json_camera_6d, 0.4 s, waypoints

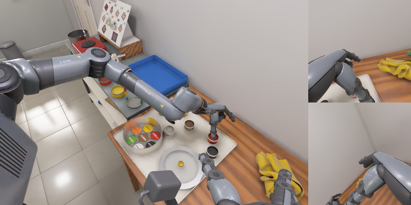R 142 111 281, 32 -30 90, 94 21 -26, 96, tips 17 -13 122, 29 106 123, 6 107 125, -18 107 121. L 275 98 700, 41 85 34, -74 52 -42, 71, tips 17 13 122, 29 -105 124, 6 -44 75, -13 -41 67. Base. Camera 1543, -5 -71 -70
{"right": {"position": [0.142, 0.111, 0.281], "rotation": [0.113, -0.929, -0.352, 0.941, 0.214, -0.263], "gripper": 0.096, "thumb": [0.017, -0.013, 0.122], "index": [0.029, 0.106, 0.123], "middle": [0.006, 0.107, 0.125], "ring": [-0.018, 0.107, 0.121]}, "left": {"position": [0.275, 0.098, 0.700], "rotation": [0.530, 0.083, -0.844, -0.743, 0.524, -0.415], "gripper": 0.071, "thumb": [0.017, 0.013, 0.122], "index": [0.029, -0.105, 0.124], "middle": [0.006, -0.044, 0.075], "ring": [-0.013, -0.041, 0.067]}, "base": [0.000, 0.000, 0.000]}

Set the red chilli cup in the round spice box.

{"right": {"position": [0.141, 0.110, 0.281], "rotation": [0.113, -0.929, -0.352, 0.941, 0.214, -0.263], "gripper": 0.096, "thumb": [0.017, -0.013, 0.122], "index": [0.029, 0.106, 0.124], "middle": [0.006, 0.107, 0.125], "ring": [-0.018, 0.107, 0.121]}, "left": {"position": [0.269, 0.082, 0.744], "rotation": [0.744, -0.102, -0.660, -0.499, 0.573, -0.650], "gripper": 0.071, "thumb": [0.017, 0.013, 0.122], "index": [0.029, -0.105, 0.123], "middle": [0.006, -0.044, 0.075], "ring": [-0.013, -0.041, 0.067]}, "base": [0.000, 0.000, 0.000]}
